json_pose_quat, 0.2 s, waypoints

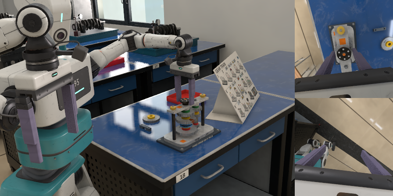R 333 -384 398, 0 0 -100, 0 -100 0, 128. L 407 444 189, 0 0 -100, -89 45 0, 62. Base. Camera 769 -944 731, -34 88 -34, 94 34 -6
{"right": {"position": [0.333, -0.384, 0.398], "rotation": [0.000, -1.000, 0.001, 0.000], "gripper": 0.128}, "left": {"position": [0.407, 0.444, 0.189], "rotation": [0.002, -0.523, 0.852, 0.001], "gripper": 0.062}, "base": [0.000, 0.000, 0.000]}

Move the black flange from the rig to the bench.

{"right": {"position": [0.332, -0.385, 0.397]}, "left": {"position": [0.407, 0.444, 0.195], "rotation": [0.002, -0.522, 0.853, -0.001], "gripper": 0.038}, "base": [-0.001, 0.000, 0.000]}
